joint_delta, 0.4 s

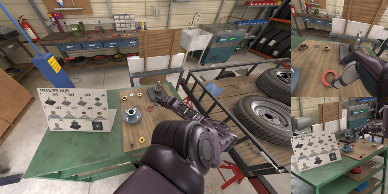R joints -44 37 38 110 36 -42 65, 300 -490 934, 45 24 -86, 47 -88 0, 36, tips 13 7 106, 13 74 108, 5 37 61, -9 34 55, -18 33 49. Torso joints 792. Base. Head -57 47. Camera 93 -71 1513, 37 -57 -73, -84 -55 0

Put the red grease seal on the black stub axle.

R508501481471506529482499t500497498i500501498m500500501r500500501l500500501 B500500500
